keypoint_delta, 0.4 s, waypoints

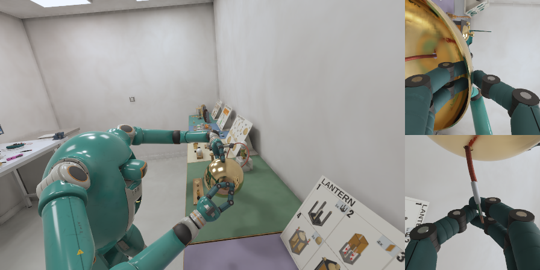R 67 396 582, 78 -38 50, -56 -77 30, 0, tips 0 -4 144, 12 4 145, -12 3 146. L 56 347 708, 12 16 -98, 2 -99 -16, 0, tips 0 7 144, 12 -11 146, -12 -11 146. Base. Camera 643, -3 30 95, 100 10 0

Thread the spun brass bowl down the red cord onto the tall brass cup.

R493477508523544475533538473t500501500i500499500m500498500 L493494509506498502507489500t500493497i500507497m500507497
